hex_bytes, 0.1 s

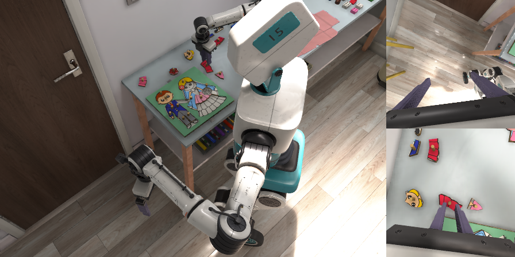R 46 1246 1244, 12 99 11, 71 0 -70, 27. L -156 1037 410, 0 100 0, 28 0 96, 128. Base. Camera 1304, -2 84 54, 100 2 0

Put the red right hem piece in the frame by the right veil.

81B7F0827800800800C9B800800800800800800000800800800
